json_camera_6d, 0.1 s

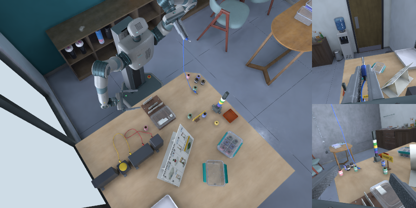R -148 -40 1637, 96 -13 26, 15 98 -8, 128. L 180 -411 1250, 51 86 6, -83 51 -22, 13. Base. Camera 1786, -2 -41 -91
{"right": {"position": [-0.148, -0.040, 1.637], "rotation": [0.250, -0.120, -0.961, 0.152, 0.985, -0.083], "gripper": 0.128}, "left": {"position": [0.180, -0.411, 1.250], "rotation": [0.218, -0.060, -0.974, -0.831, 0.512, -0.217], "gripper": 0.013}, "base": [0.000, 0.000, 0.000]}

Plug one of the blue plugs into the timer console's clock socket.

{"right": {"position": [-0.148, -0.040, 1.637], "rotation": [0.251, -0.120, -0.960, 0.152, 0.985, -0.084], "gripper": 0.128}, "left": {"position": [0.178, -0.432, 1.202], "rotation": [0.170, -0.089, -0.981, -0.864, 0.466, -0.192], "gripper": 0.000}, "base": [0.000, 0.000, 0.000]}
